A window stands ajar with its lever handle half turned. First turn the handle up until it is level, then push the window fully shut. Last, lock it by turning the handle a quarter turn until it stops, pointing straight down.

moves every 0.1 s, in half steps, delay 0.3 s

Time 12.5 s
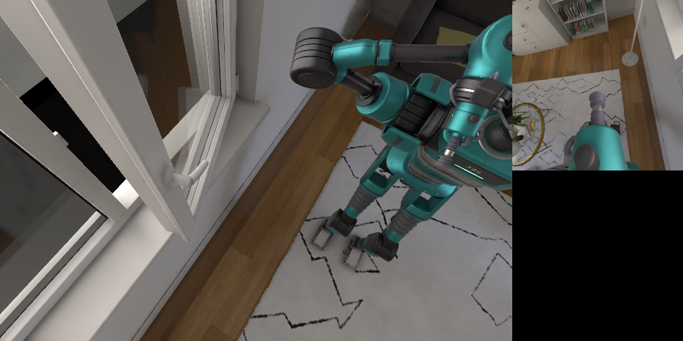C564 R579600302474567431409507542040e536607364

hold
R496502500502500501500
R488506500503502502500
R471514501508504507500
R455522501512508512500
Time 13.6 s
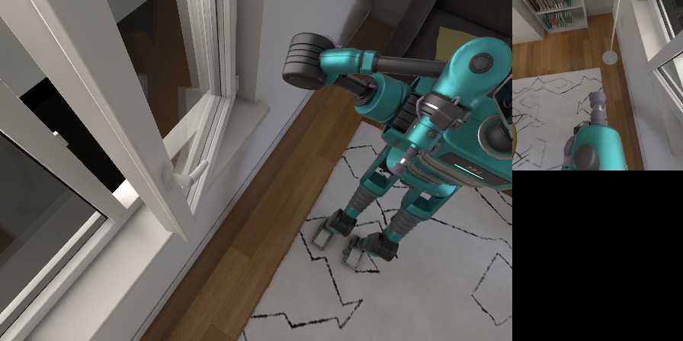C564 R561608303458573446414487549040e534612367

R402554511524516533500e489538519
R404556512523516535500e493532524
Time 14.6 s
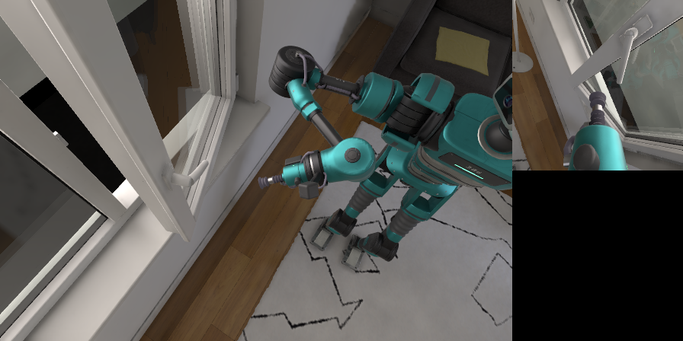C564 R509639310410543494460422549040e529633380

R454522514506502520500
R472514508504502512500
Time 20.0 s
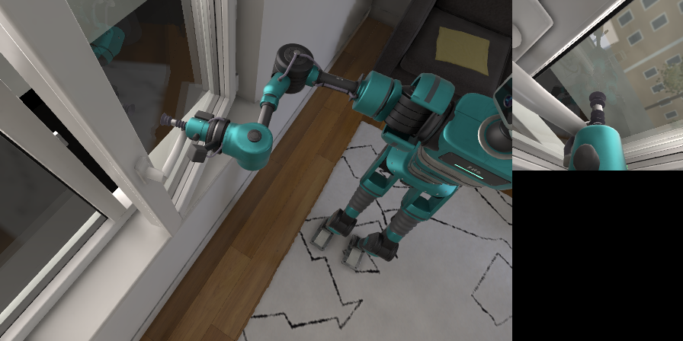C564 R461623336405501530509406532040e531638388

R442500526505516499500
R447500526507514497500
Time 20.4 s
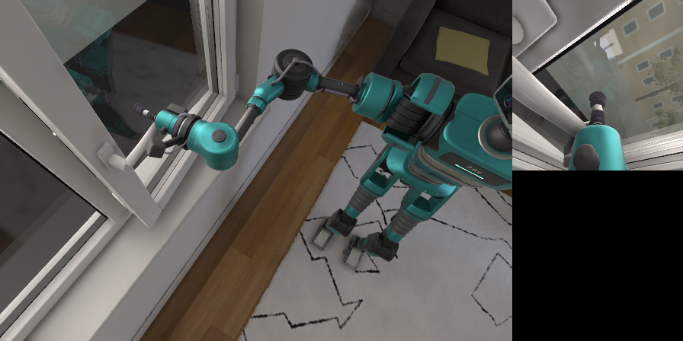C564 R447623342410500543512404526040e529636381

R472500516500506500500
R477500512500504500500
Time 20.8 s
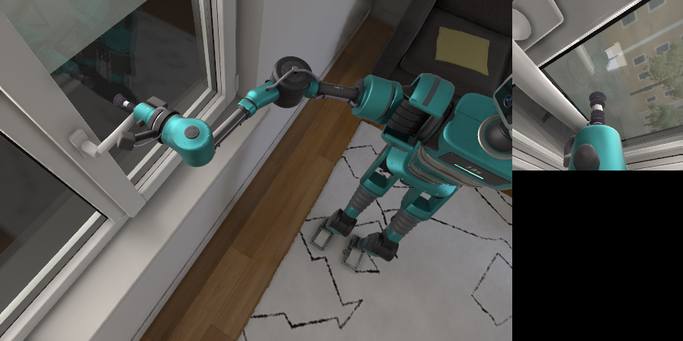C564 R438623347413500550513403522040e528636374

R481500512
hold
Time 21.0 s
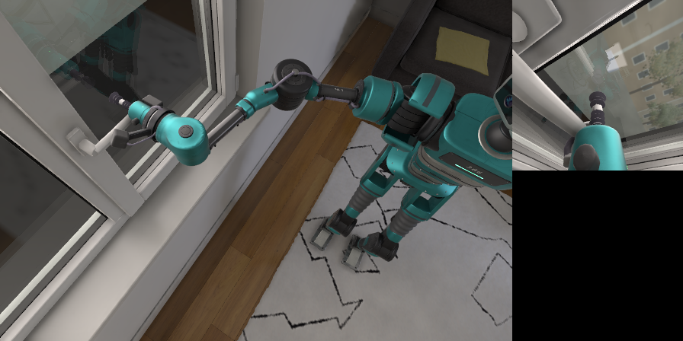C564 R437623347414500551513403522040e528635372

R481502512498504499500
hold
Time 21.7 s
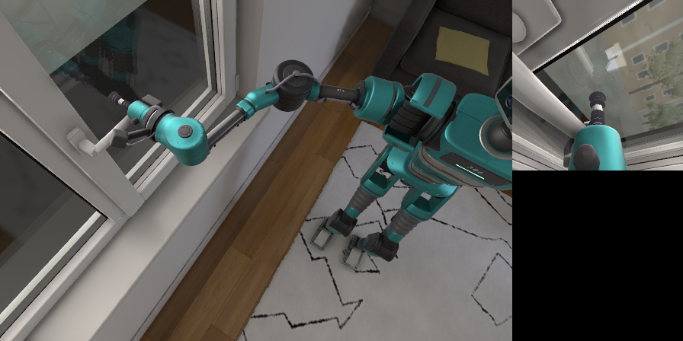C564 R436623347414500551513403522040e528636371

R486570503e499516502
R483574497
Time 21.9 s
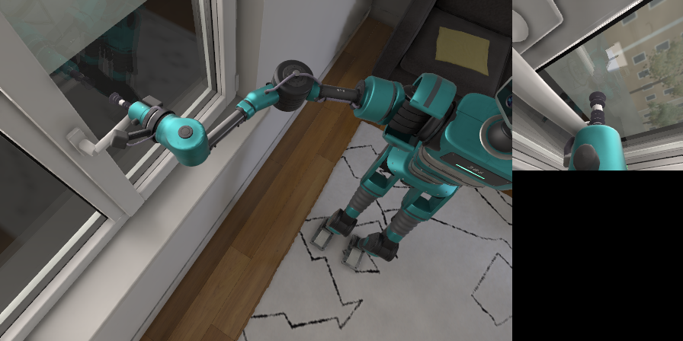C564 R437623347414501551513403523040e528636372

R483572490
R486564485
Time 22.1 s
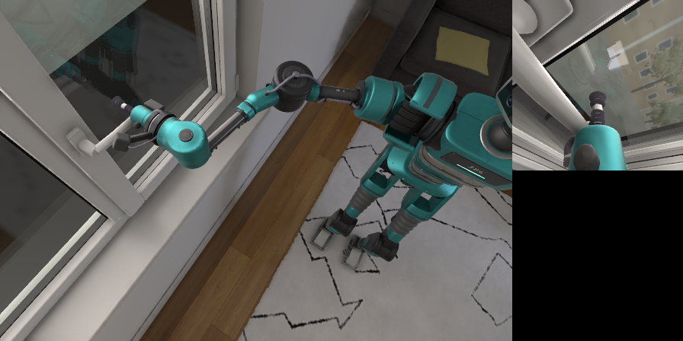C564 R437628347415502552512404524040e527636372

R503532488
R522502495
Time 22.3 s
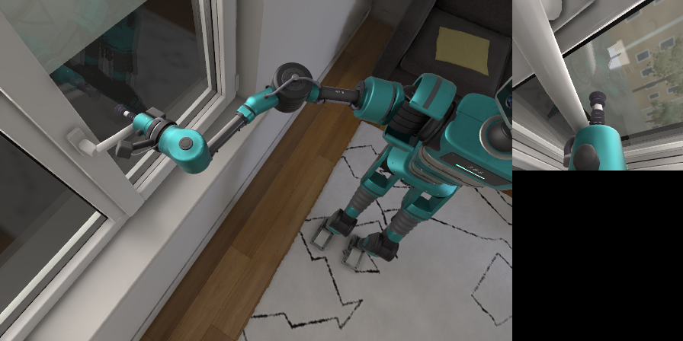C564 R436633346415503552512404524040e527637371

R519498495
R506504494
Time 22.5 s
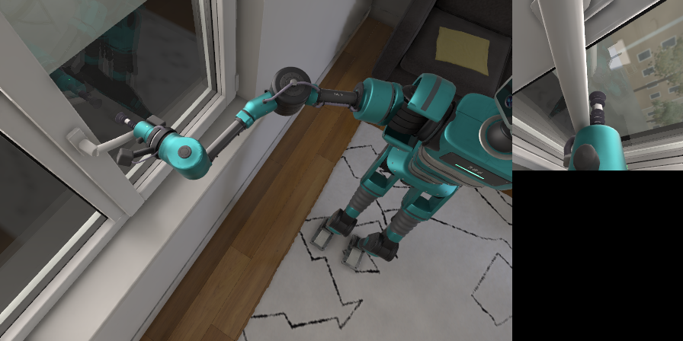C564 R436637345415503552511404524040e527639370

R494520487503498502500
R487536478504496500500
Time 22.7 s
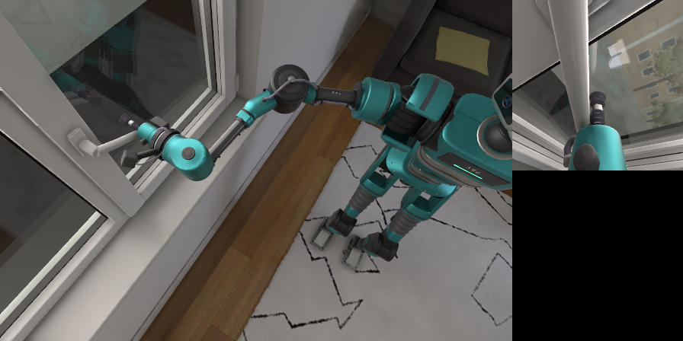C564 R438637345415503552511403523040e527639372

R482550468508492498500
R474556461509488496500
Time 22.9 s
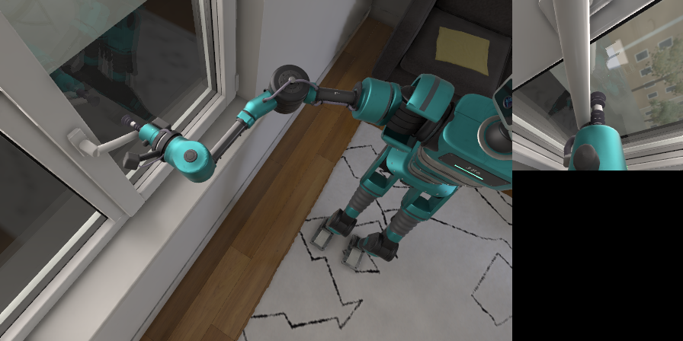C564 R438637344415501553513403523040e527639372

R475550457511486497500
R478544456513486498500
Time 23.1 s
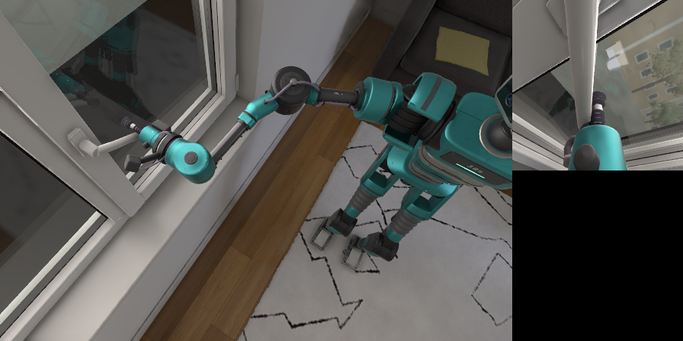C564 R438639343414501551512403522040e527640370

R475542452514484497500
R474540449514484497500
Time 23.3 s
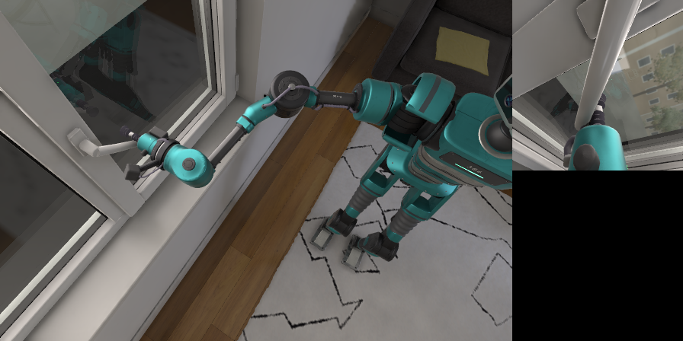C564 R436643341412501547509403520040e527641369

R475536445513486498500
R474534442513486498500
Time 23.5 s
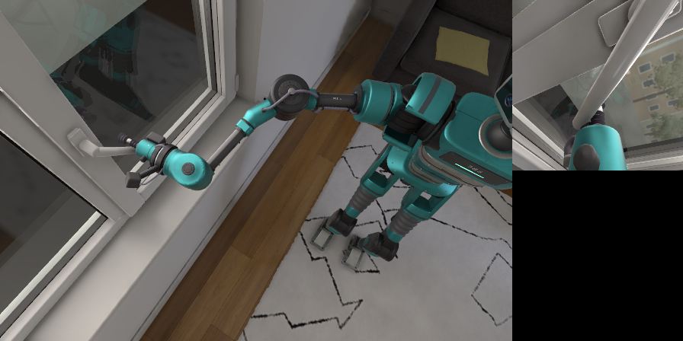C564 R434646338409501542507402517040e527642367

R477528442513486498500
R479524443511488497500
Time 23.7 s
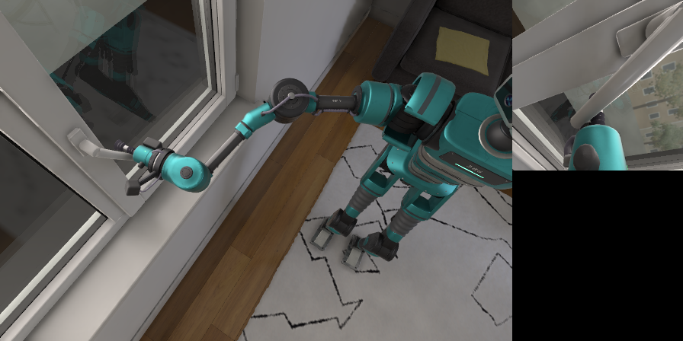C564 R432648334407501537505401514040e527643365

R482522445510490499500
R486520445507492500500
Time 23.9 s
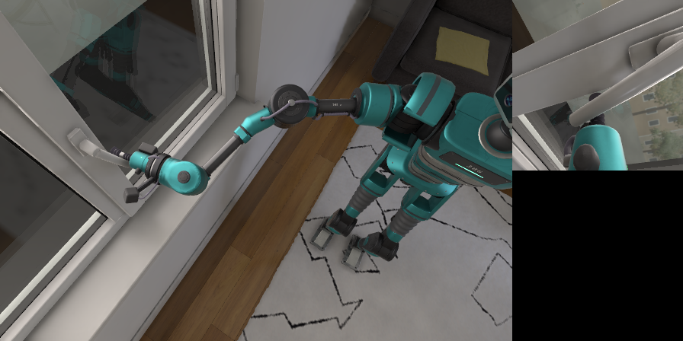C564 R429650331405501532503401511040e527644362

R489518449507494500500
R491516453507496500500
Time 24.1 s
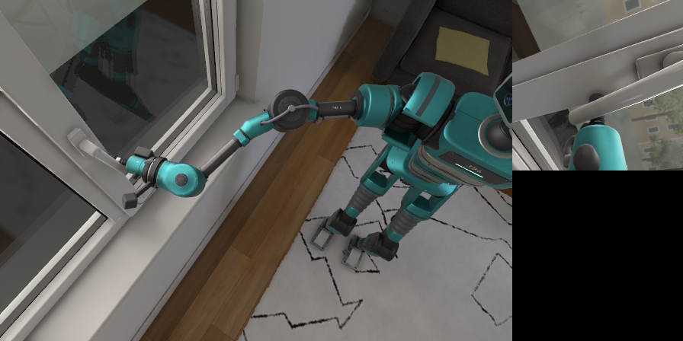C564 R427651328404501528502400508040e527645359

R495514457
hold
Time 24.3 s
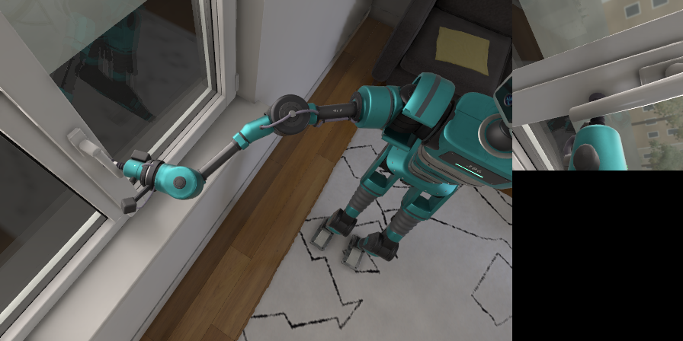C564 R426651326403500525501400506040e527646357

hold
R507514488
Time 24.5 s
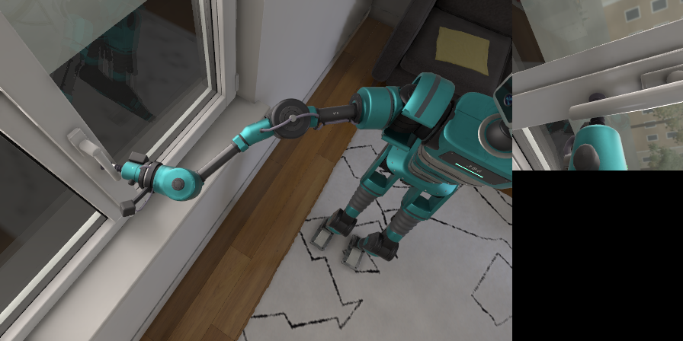C564 R425652325403500523501400505040e528647354

R516512508e496482542
R521508515
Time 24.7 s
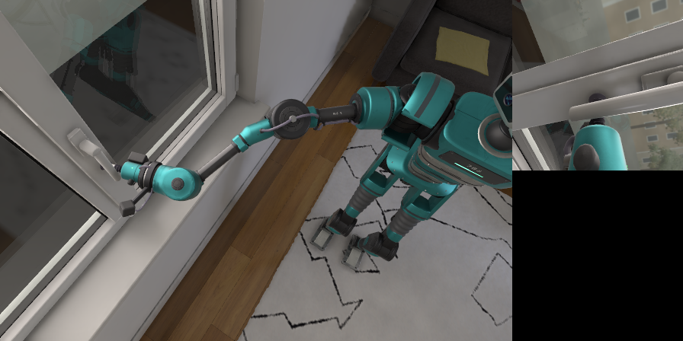C564 R425652325403500523501400505040e528647354

R527498514500504500500
R538500502499502497500
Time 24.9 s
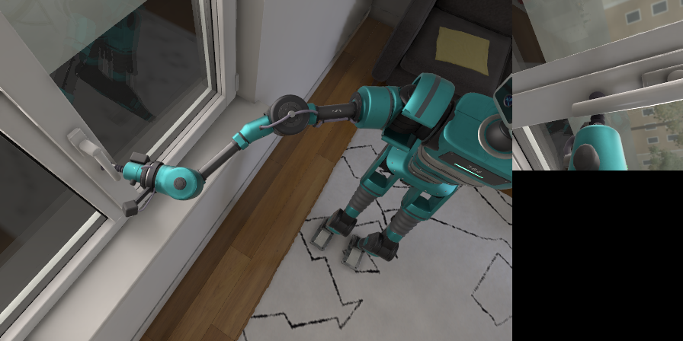C564 R426653324402501522500400504040e527646357

R550502491499498495500
R563496484497496489500
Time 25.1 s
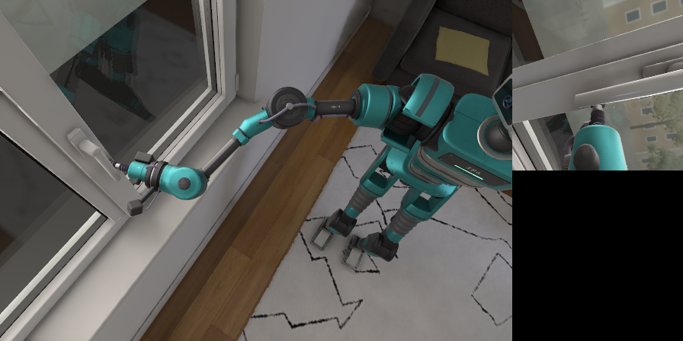C564 R429653326403500523501400504040e527644362

R575490480497494482500
R580482469495488474500
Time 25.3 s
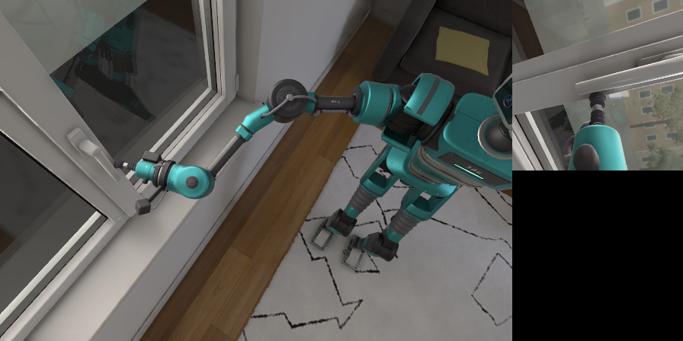C564 R434653326403502523499400504040e527643366

R576474459492484467500
R565474462492486467500
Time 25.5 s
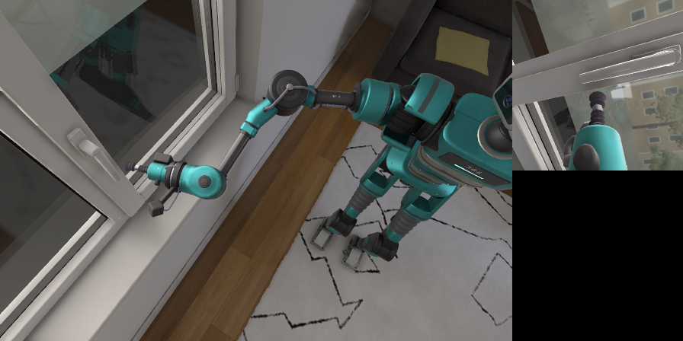C564 R441652324402507521494400505040e527642371

R552478468493488473500
R534486478495492481500e500480500
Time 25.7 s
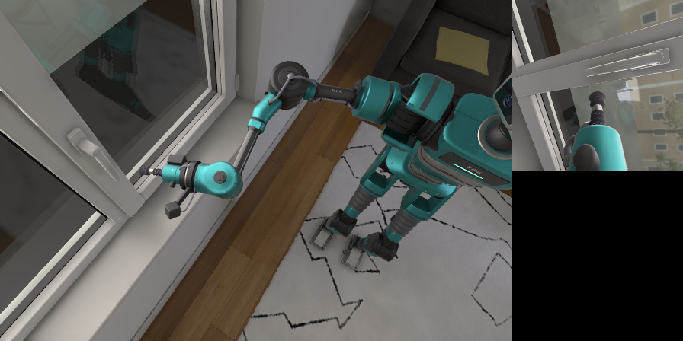C564 R450650320403518515483402507040e528640376

R520492486498496487500e501480498
Re501488498
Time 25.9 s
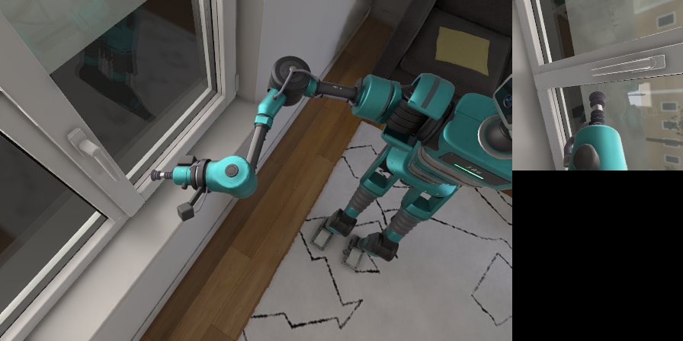C564 R456647316405529509472405509040e528638378

R504500498
hold
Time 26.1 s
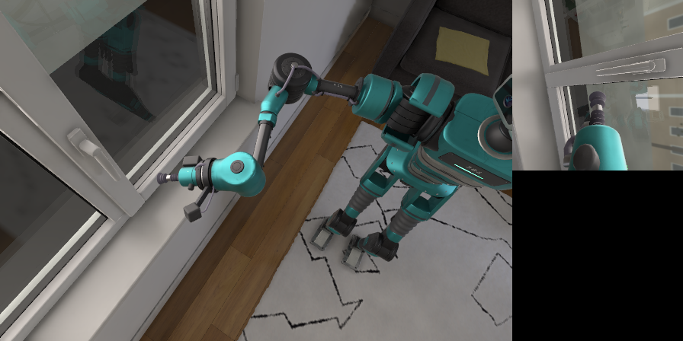C564 R460646314407535507466407509040e528637378

hold
hold
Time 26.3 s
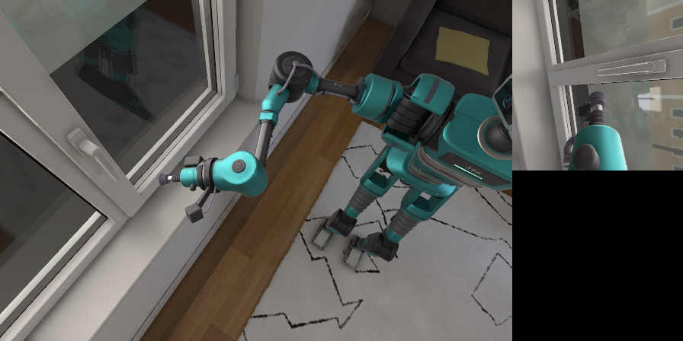C564 R460645314407537506464407509040e528635378

hold
hold
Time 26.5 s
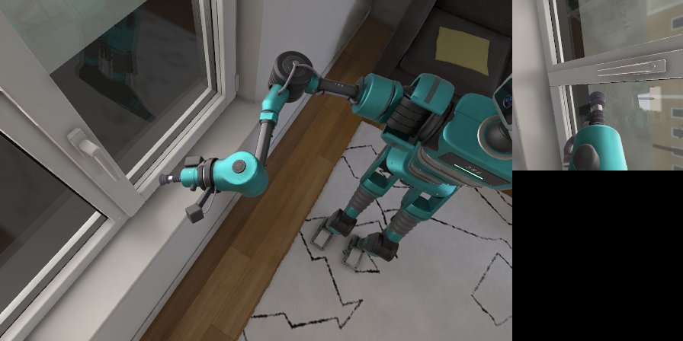C564 R460645314407537506464407509040e528635378

hold
hold
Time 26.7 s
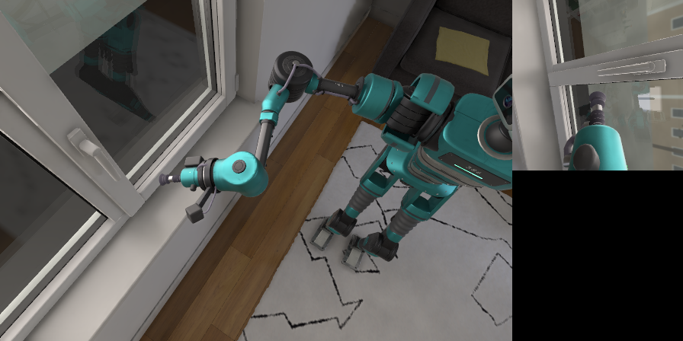C564 R460645314407537506464407509040e528635378

hold
hold
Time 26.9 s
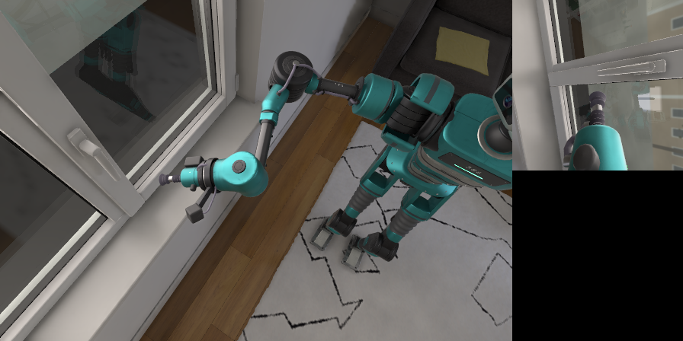C564 R460645314407537506464407509040e528635378

hold
hold
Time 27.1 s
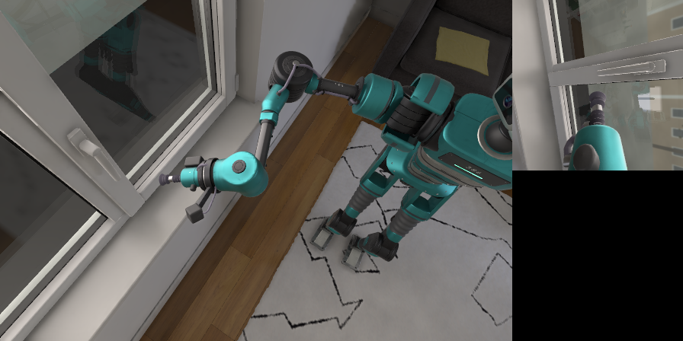C564 R460645314407537506464407509040e528635378

hold
hold
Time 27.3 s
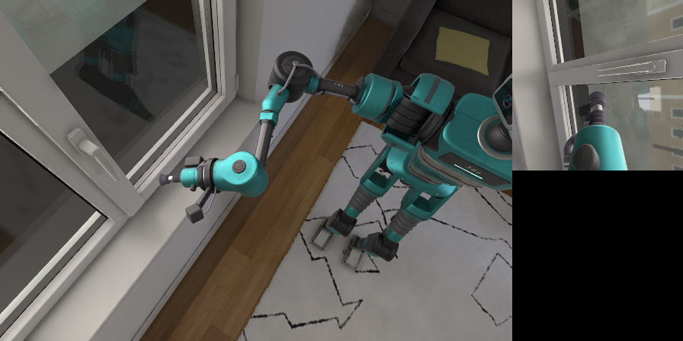C564 R460645314407537506464407509040e528635378

hold
hold
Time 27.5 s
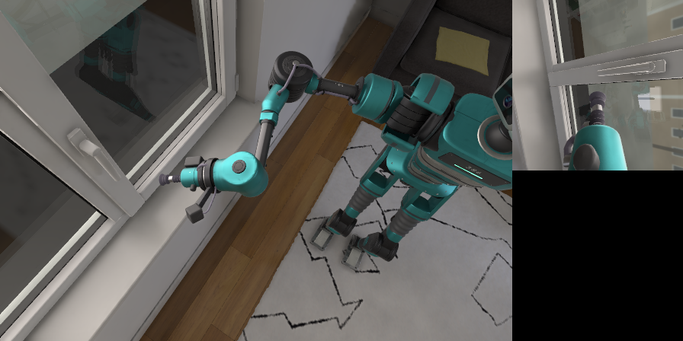C564 R460646314407537506464407509040e528635378

hold
hold
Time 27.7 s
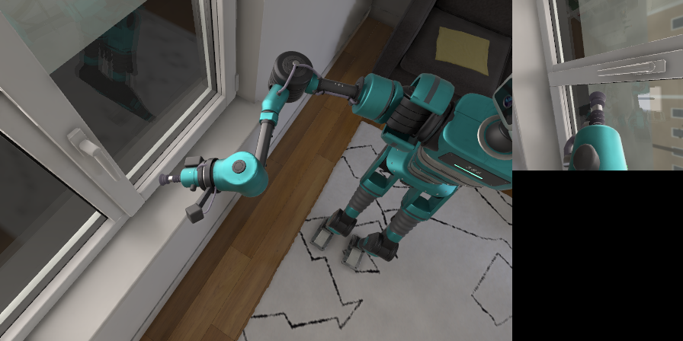C564 R460646314407537506464407509040e528635378

done
